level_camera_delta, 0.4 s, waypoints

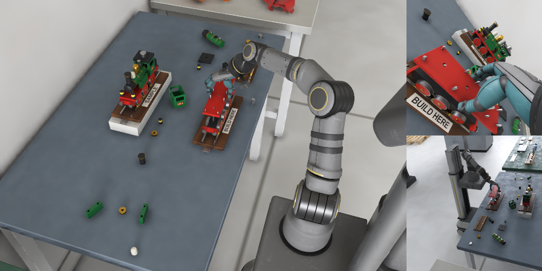R 47 927 1044, 0 100 7, -95 -2 30, 53, tips 13 7 105, 20 72 105, 5 72 105. Base. Camera 1061, -1 74 68, 100 1 0

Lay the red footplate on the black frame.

R500515500499500500485t501520498i499491499m500489497 B500500500
